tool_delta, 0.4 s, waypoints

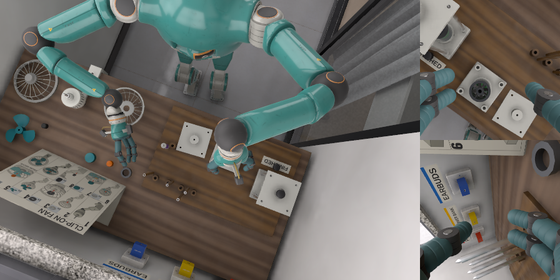R -310 974 -6, 17 28 -94, 15 94 31, 36, tips 0 -27 146, 12 26 147, -12 26 147. L 63 770 -25, 8 94 -33, -98 0 -22, 71, tips 0 45 146, 12 -44 147, -12 -43 146. Base. Camera 1086, 0 100 7, 100 0 0

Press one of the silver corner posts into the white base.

R472488510513493428500t500500500i500500501m500500501 L500500501500500500501t500499499i500500500m500500500 B500500500
